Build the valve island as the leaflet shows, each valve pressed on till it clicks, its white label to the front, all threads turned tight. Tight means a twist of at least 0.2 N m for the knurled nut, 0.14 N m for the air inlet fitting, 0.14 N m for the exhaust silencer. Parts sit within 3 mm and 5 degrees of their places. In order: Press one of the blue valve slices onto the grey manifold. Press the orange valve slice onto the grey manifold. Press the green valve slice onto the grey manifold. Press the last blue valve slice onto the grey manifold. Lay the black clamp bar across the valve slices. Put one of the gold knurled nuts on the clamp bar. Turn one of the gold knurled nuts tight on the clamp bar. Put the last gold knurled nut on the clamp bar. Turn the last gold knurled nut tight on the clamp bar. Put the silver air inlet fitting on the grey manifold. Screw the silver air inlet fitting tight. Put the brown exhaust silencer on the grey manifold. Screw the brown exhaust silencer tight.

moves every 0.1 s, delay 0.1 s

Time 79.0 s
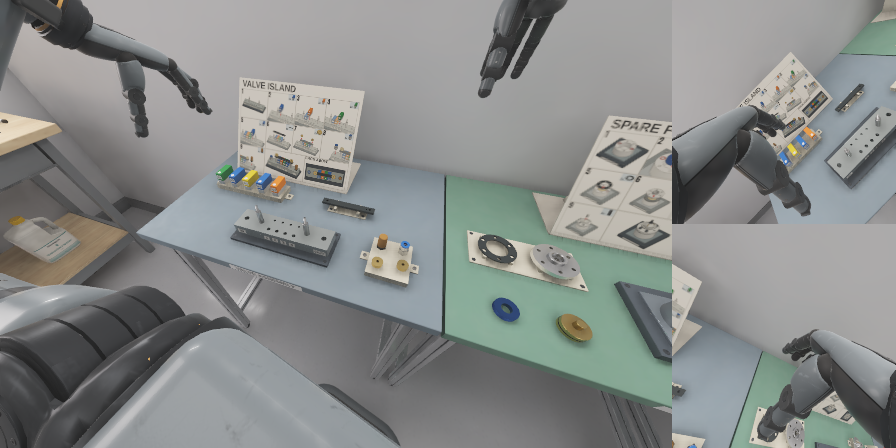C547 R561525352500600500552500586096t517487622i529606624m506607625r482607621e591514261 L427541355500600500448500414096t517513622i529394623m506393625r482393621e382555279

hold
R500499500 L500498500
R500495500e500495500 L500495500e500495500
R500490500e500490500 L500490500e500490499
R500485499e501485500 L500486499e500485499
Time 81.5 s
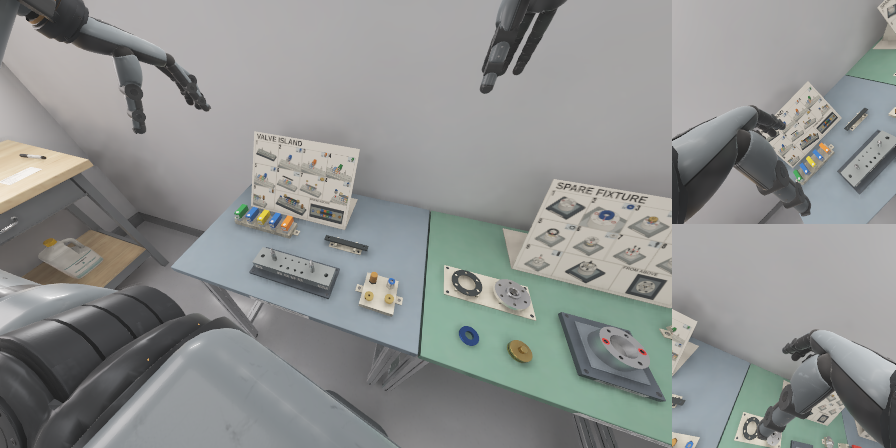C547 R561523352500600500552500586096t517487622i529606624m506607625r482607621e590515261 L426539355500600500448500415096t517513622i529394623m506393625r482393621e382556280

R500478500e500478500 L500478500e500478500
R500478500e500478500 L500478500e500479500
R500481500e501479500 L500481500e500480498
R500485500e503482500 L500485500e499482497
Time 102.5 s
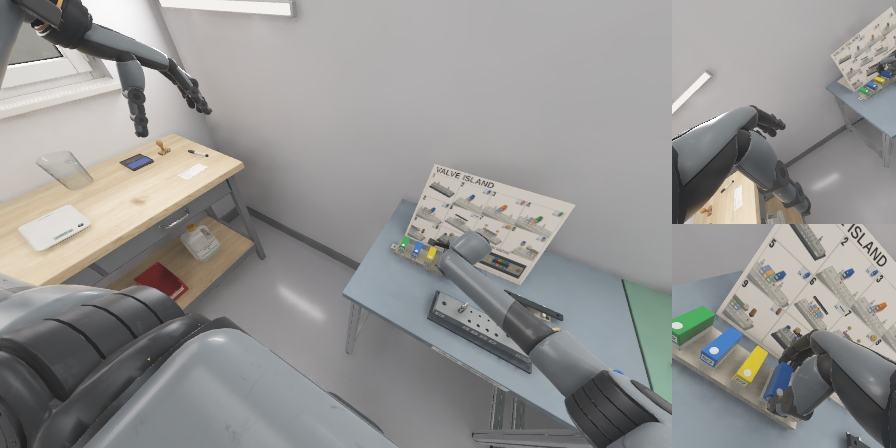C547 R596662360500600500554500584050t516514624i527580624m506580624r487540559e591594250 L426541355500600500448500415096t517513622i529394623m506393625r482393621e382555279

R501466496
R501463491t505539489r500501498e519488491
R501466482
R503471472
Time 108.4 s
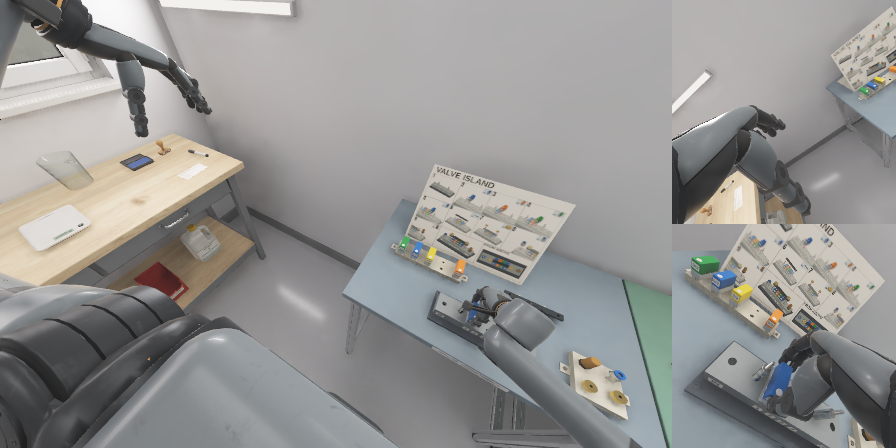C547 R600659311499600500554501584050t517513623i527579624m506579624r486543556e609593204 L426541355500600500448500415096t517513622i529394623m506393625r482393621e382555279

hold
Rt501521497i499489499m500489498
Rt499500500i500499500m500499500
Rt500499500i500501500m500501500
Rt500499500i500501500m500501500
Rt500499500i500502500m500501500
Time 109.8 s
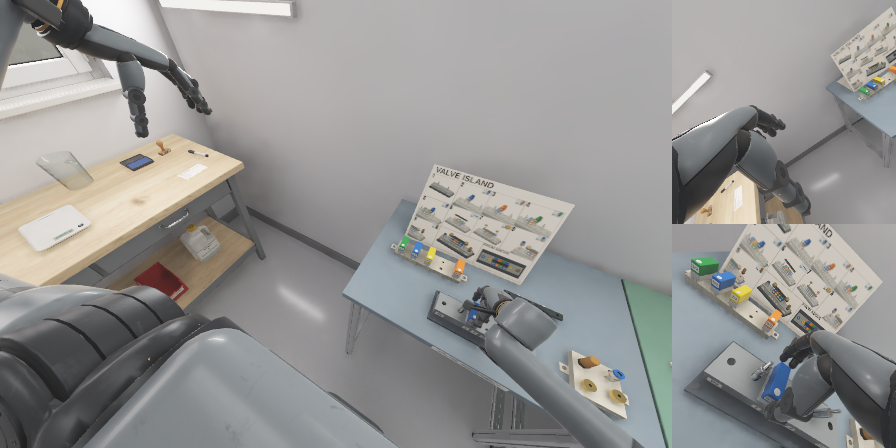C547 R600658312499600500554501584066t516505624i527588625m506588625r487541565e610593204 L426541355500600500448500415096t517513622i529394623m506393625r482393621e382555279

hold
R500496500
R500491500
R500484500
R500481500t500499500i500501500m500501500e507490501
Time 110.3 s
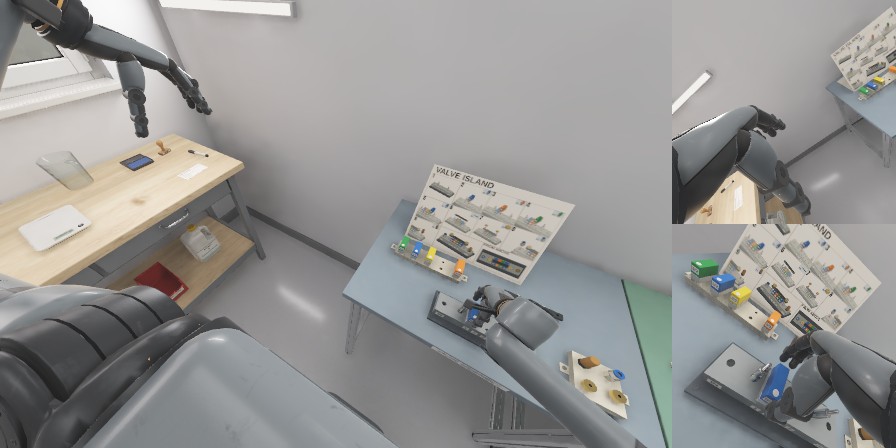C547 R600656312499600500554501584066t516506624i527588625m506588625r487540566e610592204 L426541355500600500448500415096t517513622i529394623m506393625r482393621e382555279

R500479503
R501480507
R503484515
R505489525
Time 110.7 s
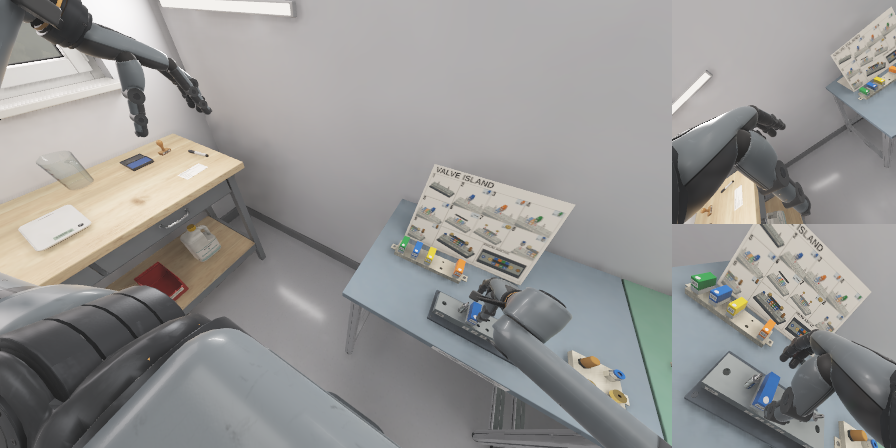C547 R600648313499600500554501584067t516505624i527588625m506588625r487540566e612589205 L426541355500600500448500415096t517513622i529394623m506393625r482393621e382555280

R506495536
R507500545500499499500
R508504551
R508508553e486501548
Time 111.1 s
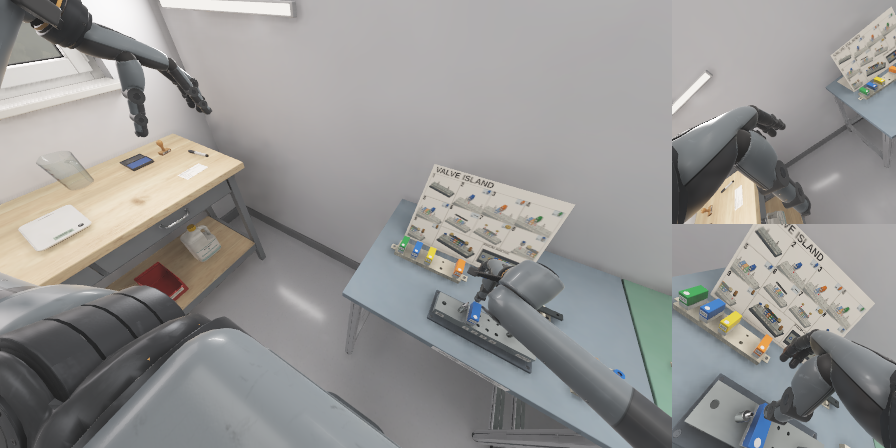C547 R603645327499600499554501584067t516505624i527588625m506589625r487540566e611590218 L427541355500600500448500415096t517513622i529394623m506393625r482393621e382555280

R507513548e484499544
R506517540501499499500
R505519528
R504518519
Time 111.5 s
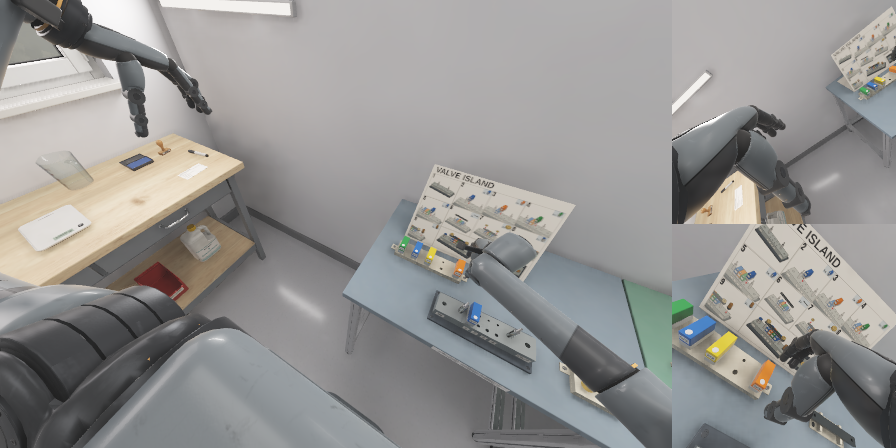C547 R606651347500600499553501585067t516505624i527588625m506589625r487540566e604590237 L426541355500600500448500414096t517513622i529394623m506393625r482393621e382555279

R502515509
R501511503
hold
hold
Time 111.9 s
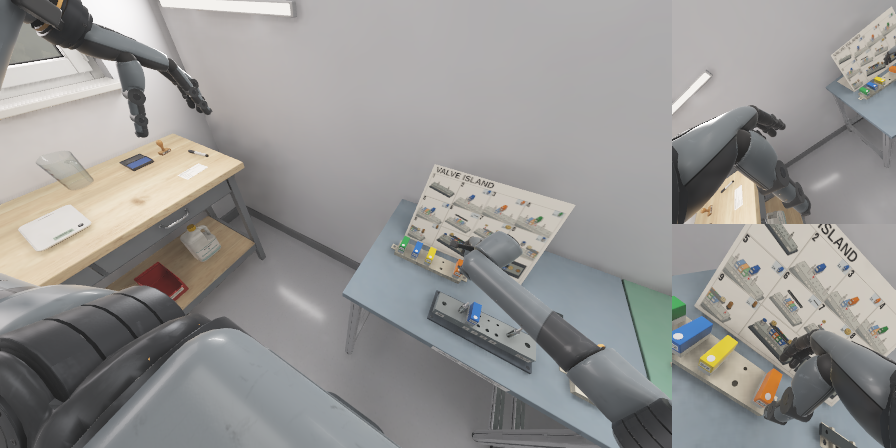C547 R607657353500600500553500585067t516505624i527588625m506589625r487540566e600592243 L426541355500600500448500414096t517513622i529394623m506393625r482393621e382555279

hold
R500502500
R500504500
R499506500
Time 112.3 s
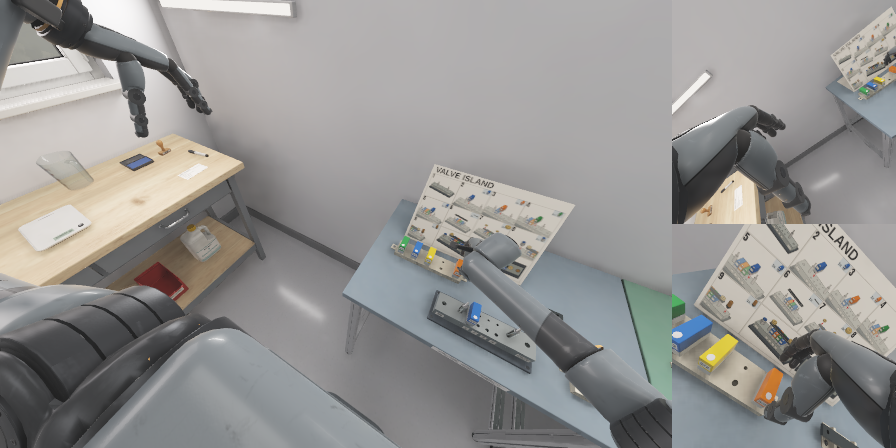C547 R607657353500600500553500585067t516505624i527588625m506589625r487540566e599592243 L426541355500600500448500415096t517513622i529394623m506393625r482393621e382555279

R499507500
R499509500501501500500
R500510499t500502500i500497500m500497500
R500510499t500505500i500495500m500495500
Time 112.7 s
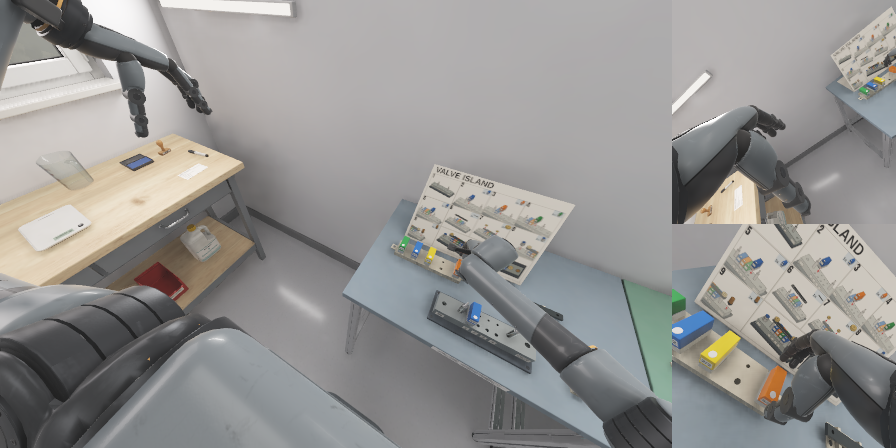C547 R607661353500600500553500585067t516505624i527588625m506589625r487540566e598593243 L426541355500600500448500415096t517513622i529394623m506393625r482393621e382555279

R500508500m500495500
R500506500t500504500i500495500m500495500
R500504500t500504500i500495500m500495500
Rt500504500i500495500m500495500
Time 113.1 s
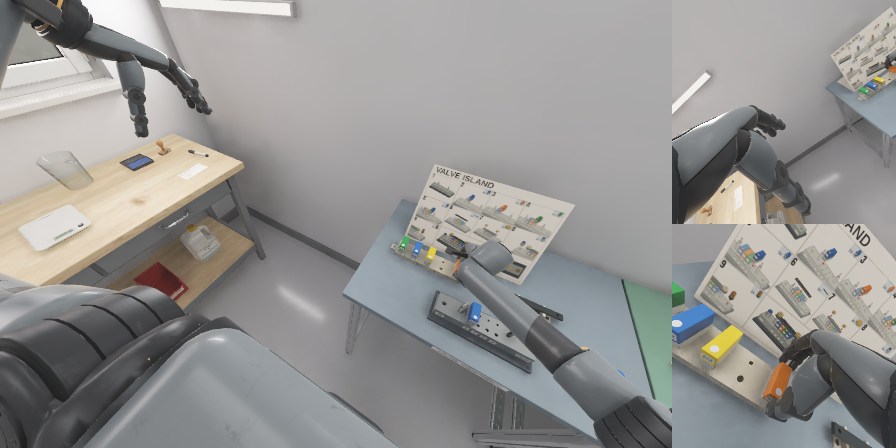C547 R607664353500600501554499584057t516510624i527583625m506583625r487540566e597595243 L426541355500600500448500415096t517513622i529394623m506393625r482393621e382555279

Rt500504500i500501500m500500499
Rt501513499i500494500m500494499r500500499
Rt502527495i499486498m500486497r500500497
Rt504538490i498479496m500480495
Rr500500497
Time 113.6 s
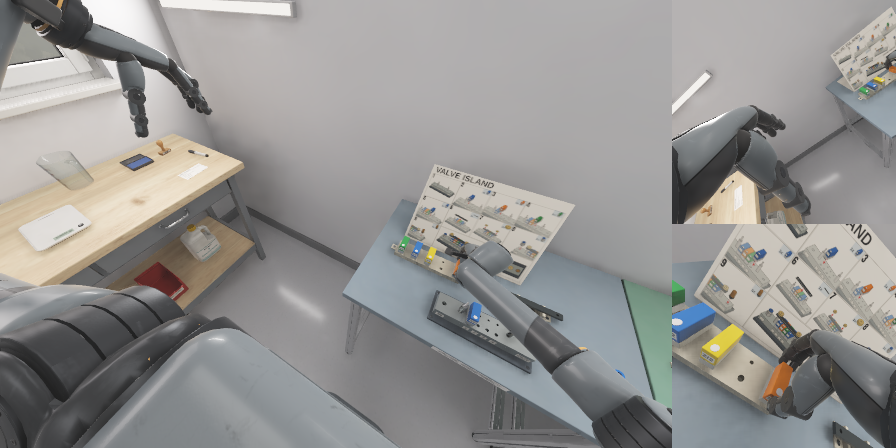C547 R607664353500600501554499584050t516514623i527580625m506580624r487540564e596595244 L426541355500600500448500415096t517513622i529394623m506393625r482393621e382555279

Rt504539489i498478496m500479494r500500497
R500499500r500500497
R500498500r500500497
R500494500
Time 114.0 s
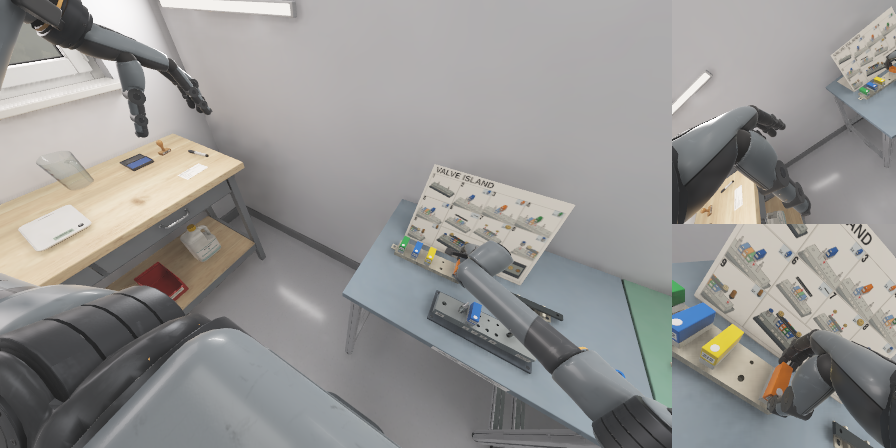C547 R607664353500600501554499584050t516514624i527580625m506580624r487540561e596595244 L426541355500600500448500415096t517513622i529394623m506393625r482393621e382555279

R500488500r500501497
R500479500
R500471499
R500465495r500501499e516487493
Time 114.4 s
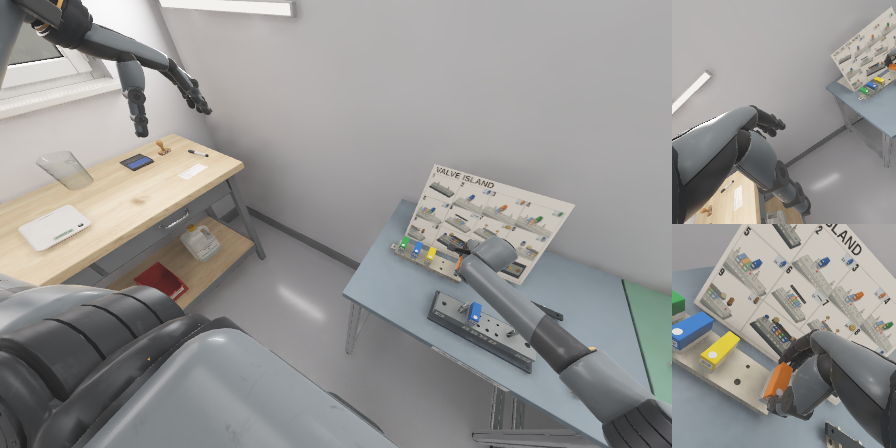C547 R607658353500600501554499584050t516514624i527580625m506580624r487541558e598594243 L426541355500600500448500415096t517513622i529394623m506393625r482393621e382555279

R499463490
R499466481
R499473470
R499482457
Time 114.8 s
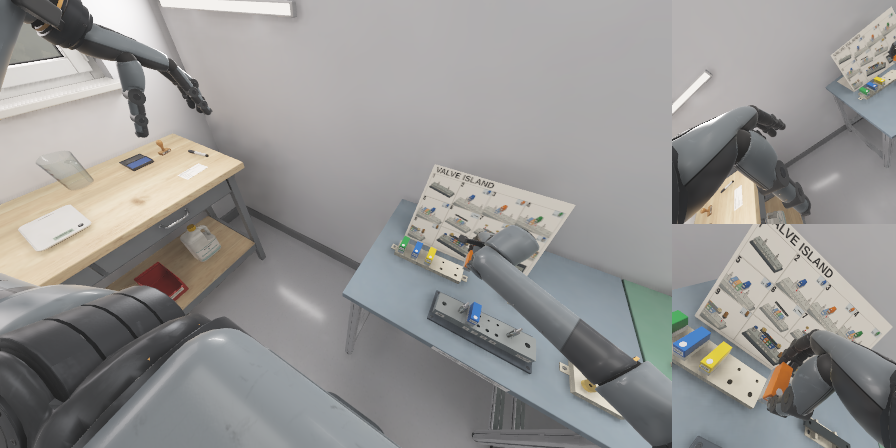C547 R606644347501600501554499584050t516514624i527580625m506580624r487542557e605589237 L426541355500600500448500415096t517513622i529394623m506393625r482393621e382555279

R499490448499500500500
R498496443e516494449
R498499443e513490449
R498502450e509490455
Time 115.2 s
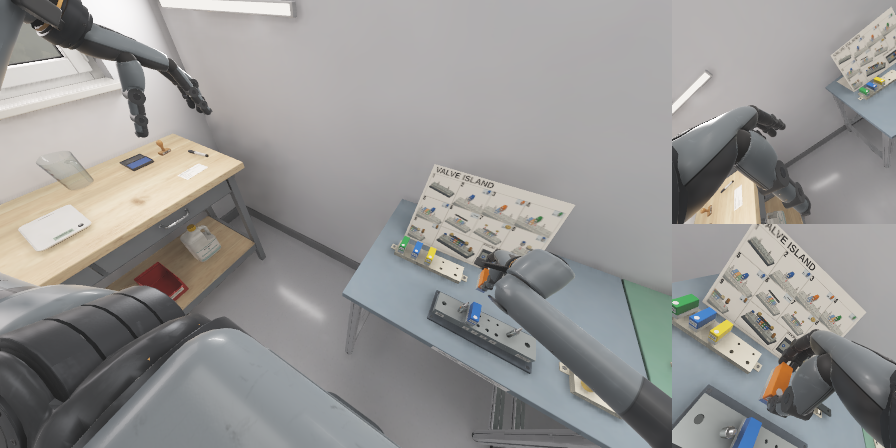C547 R606639325501600501554499584050t516514624i527580625m506580624r487542557e612587218 L426541355500600500448500415096t517513622i529394623m506393625r482393621e382555279

R498504460
R498509473
R499513483
R500515492
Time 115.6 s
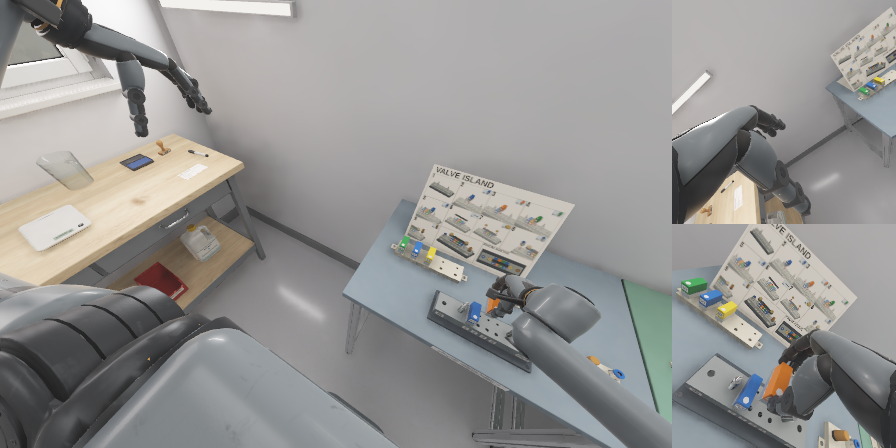C547 R605642310501600501554499584050t516514624i527580625m506580624r487542557e615584202 L426541355500600500448500415096t517513622i529394623m506393625r482393621e382555280

R500515497
R500513500
R500510500
R500505500
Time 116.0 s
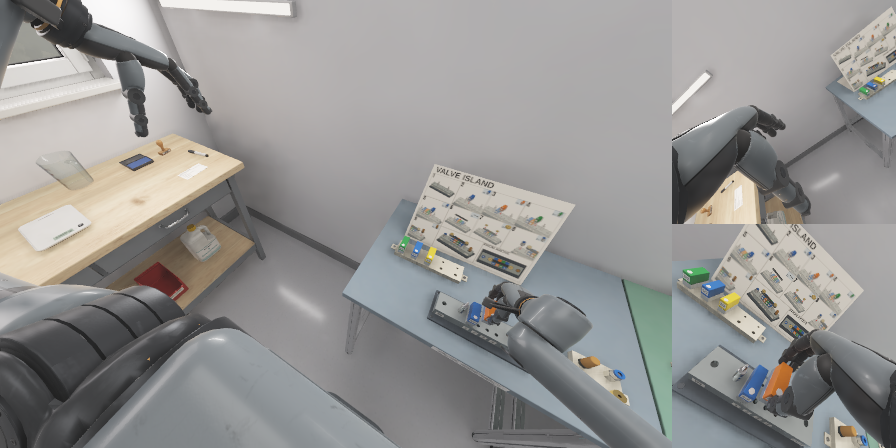C547 R605648309500600500554500584050t516514624i527580625m506580624r487542557e613586200 L426541355500600500448500415096t517513622i529394623m506393625r482393621e382555279

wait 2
R500500499
R500501500
R501504500
R501506500499500501500
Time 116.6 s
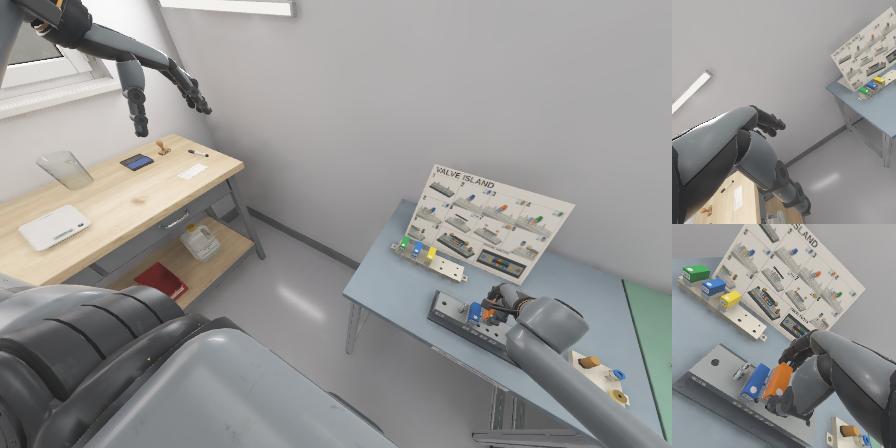C547 R605649309501600500554500584050t516514624i527580625m506580624r487542557e613587200 L426541355500600500448500415096t517513622i529394623m506393625r482393621e382555279

R500509500
R500510500
R500512500
R500512500
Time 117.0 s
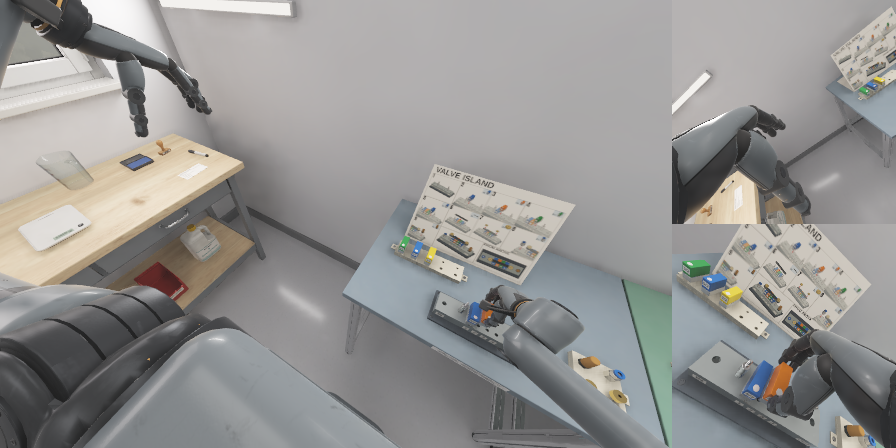C547 R605653309500600499554501584050t516514624i527580625m506580624r487542557e612588200 L426541355500600500448500415096t517513622i529394623m506393625r482393621e382555279

R500511500
R500508500
R500505500
R500504500
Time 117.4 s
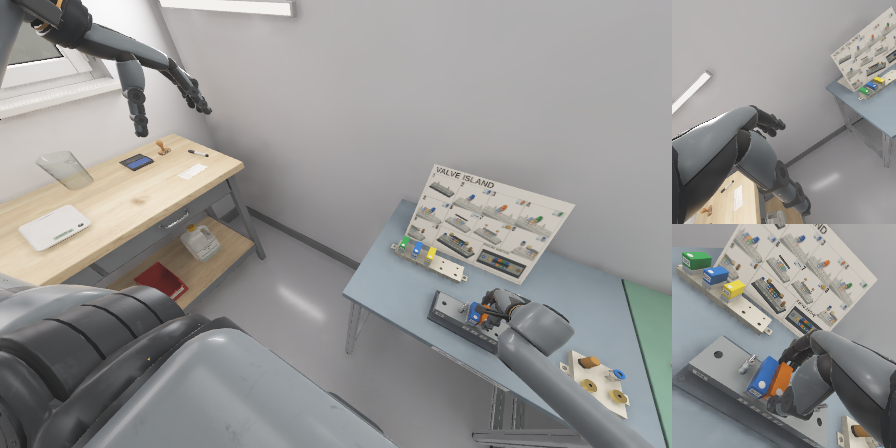C547 R605657309500600499554501584050t516514624i527580625m506580624r487542557e611591201 L426541355500600500448500415096t517513622i529394623m506393625r482393621e382555279

hold
R500501499
hold
hold
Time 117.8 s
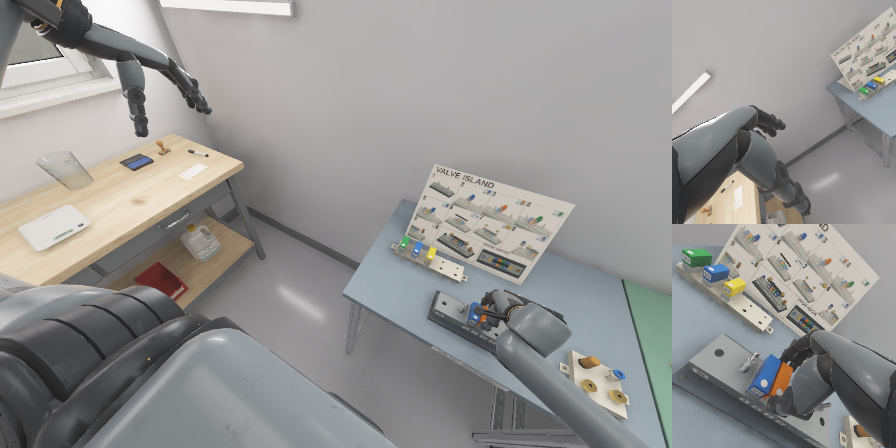C547 R605659309500600499554501584050t516514624i527580625m506580624r487542557e611591201 L426541355500600500448500415096t517513622i529394623m506393625r482393621e382555279

hold
R500503500
R500506499501500500500
R500509499e499501500
R500512499
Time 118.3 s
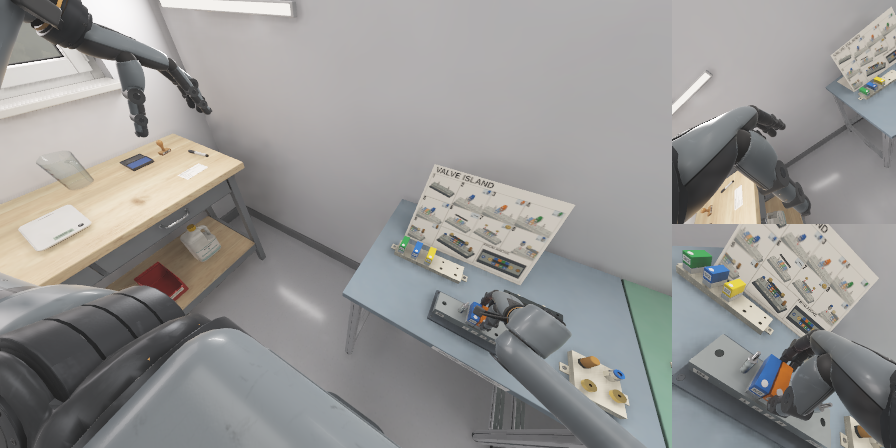C547 R605659309500600501554499584050t516514624i527579625m506580624r487542557e611592201 L427541355500600500448500415096t517513622i529394623m506393625r482393621e382555280

R501515499
R501518499499500500500
R501518498
hold
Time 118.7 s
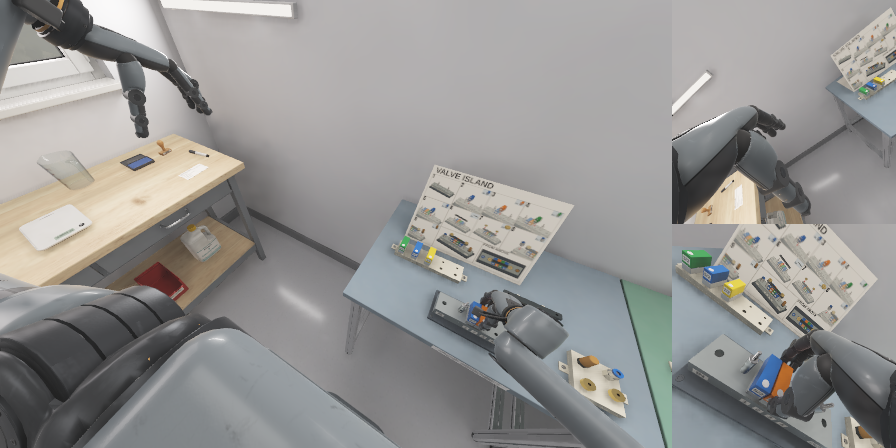C547 R606660310501600502554498584050t515512623i526578624m506578624r487542557e611592202 L427541355500600500448501415096t517513622i529394623m506393625r482393621e383556280

hold
R501512498
R501508498
R500504498
R500500498
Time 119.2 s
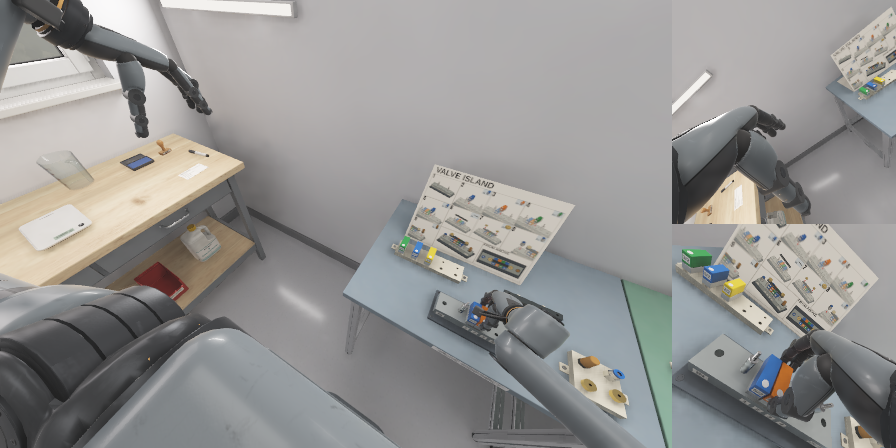C547 R605659309500600501554499584050t515513623i526578624m506579624r487542557e611592201 L427541355500600500448500415096t517513622i529394623m506393625r482393621e383555280

R500497498
R500496499
R500496499
hold
R500496499
hold
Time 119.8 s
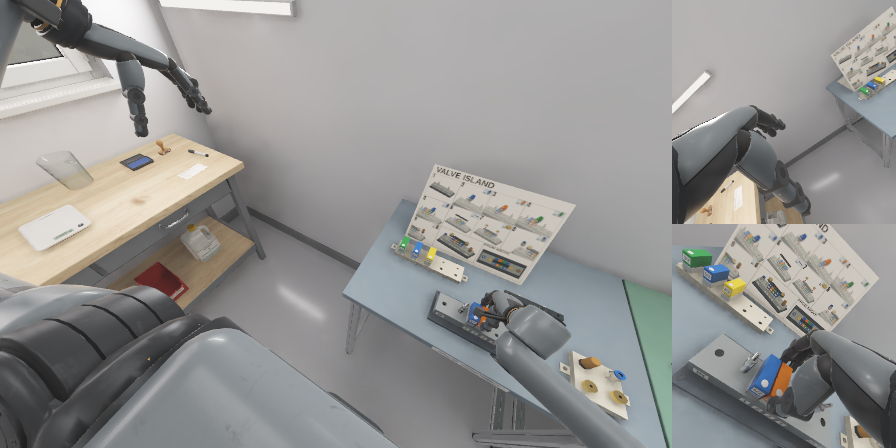C547 R605659308500600500554500584050t516513623i526579625m506579624r487542557e610591200 L426541355500600500448500415096t517513622i529394623m506393625r482393621e382555279

Rt503531493i499484497m500485496
Rt501511499i500495499m500495499
Rt500499500i500501500m500501500
Rt500499500i500501500m500501500
Rt500498500i500501500m500501500
Rt500498500i500502500m500502500
Rt500494500i500505500m500505500r500499501
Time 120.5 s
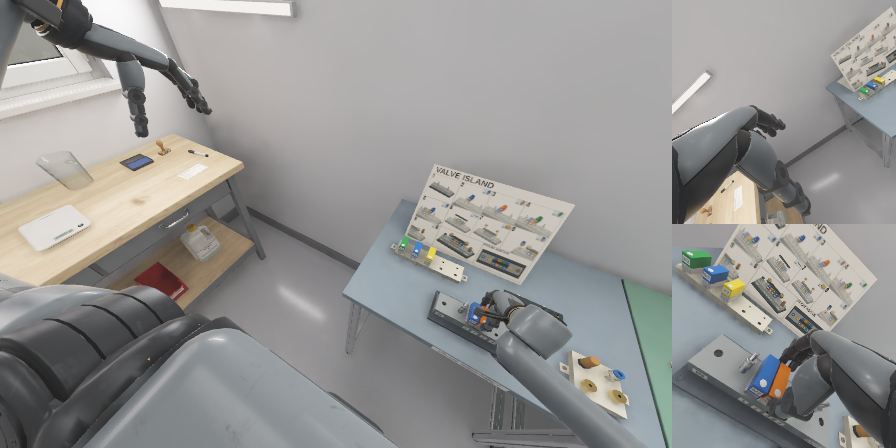C547 R605658309500600500554499584055t516511624i527582625m506582625r487542557e611591200 L426541355500600500448500415096t517513622i529394623m506393625r482393621e382555279

Rt500493500i501508500m500508500r500499505
Rt501496500i500505500m500505500r500499505
Rt501500500i500501500m500501500r500499506
Rr500499505
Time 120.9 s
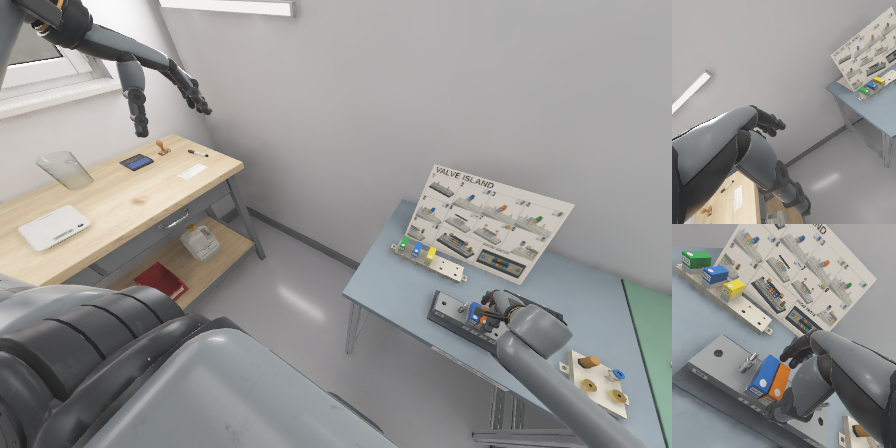C547 R605658309500600500554500584068t516505624i527589625m506589625r487541561e611591200 L426541355500600500448500415096t517513622i529394623m506393625r482393621e382555279

hold
Rr500500502
hold
Rr500500501
R500499500
R500496500
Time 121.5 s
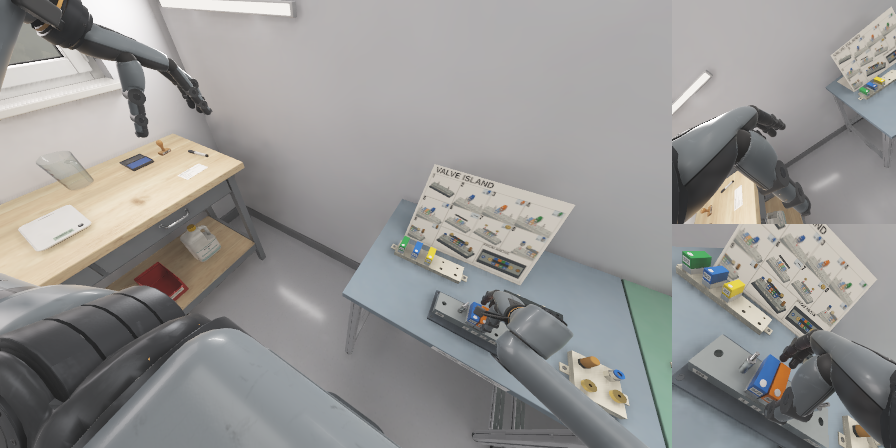C547 R605658309500600500554500584066t517506624i527588625m506588625r487540566e611591200 L426541355500600500448500415096t517513622i529394623m506393625r482393621e382555279

R500491500
R500485500
R500481501t500499500m500501500
R499479502
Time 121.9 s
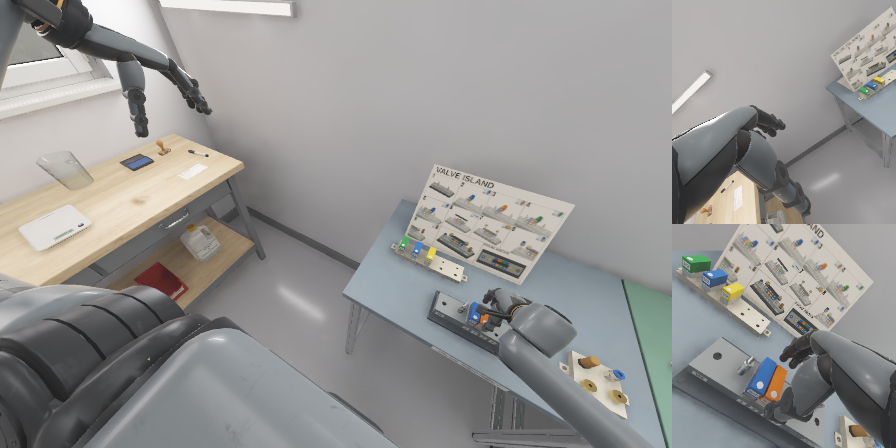C547 R605654309500600501554499584066t517506624i527588625m506588625r487540567e612589200 L426541355500600500448500415096t517513622i529394623m506393625r482393621e382555279

R497480506
R492484514e502498515
R487490522e499503524
R482495532e494510533
